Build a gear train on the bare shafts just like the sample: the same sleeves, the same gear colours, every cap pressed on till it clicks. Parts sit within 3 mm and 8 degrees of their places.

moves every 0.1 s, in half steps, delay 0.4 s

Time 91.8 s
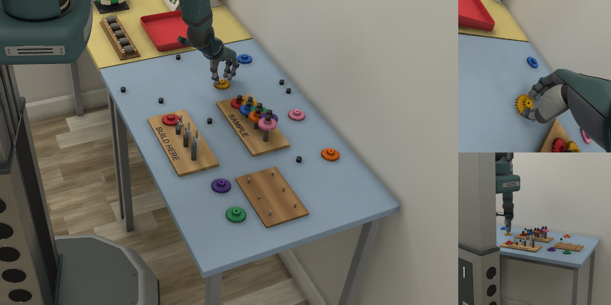C542 R507773628500600500570500571030t515524624i524569625m506569625e469636584

Rt500505500i500496500m500496500
Rt500500501
Rt500499500m500496500
Rm500496500
Ri500501500m500496500
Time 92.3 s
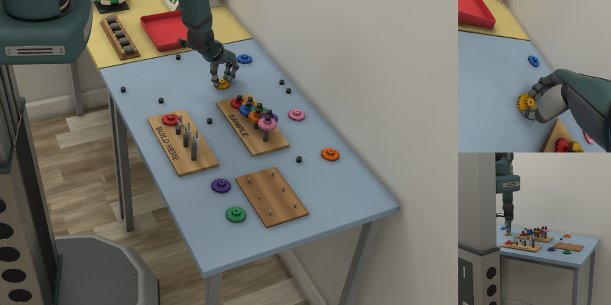C542 R507774628500600500570500571030t515525624i524569625m506569625e469638584

Rm500496500
Rm500496500
Rm500495500
Rm500495500
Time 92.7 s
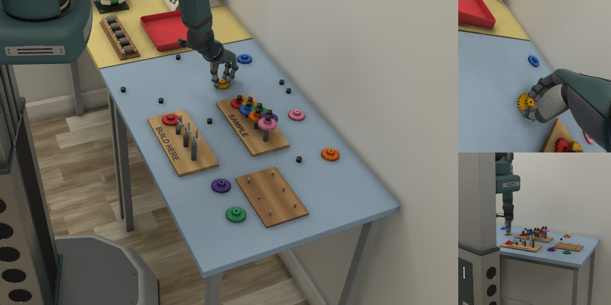C542 R507774628500600500570500571026t515524624i524565625m506564625e469638584

Rt501505500i500499500m500499500
Rt501509498i500497499m500499498
Rt501510498i500496499m500498498
R500502500t501509498i499495499m500496498
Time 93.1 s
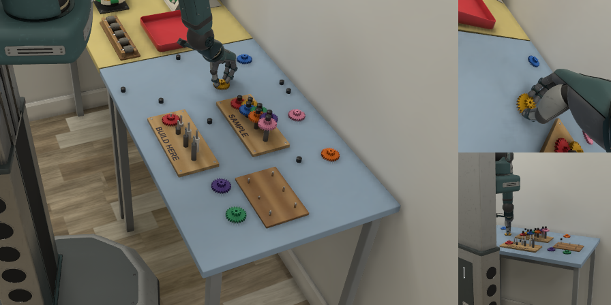C542 R507774628500600500570500571024t515524624i524567625m506559625e469638584

Rt500507499
Rt500508498i499496499m500494498
Rt501508498
hold
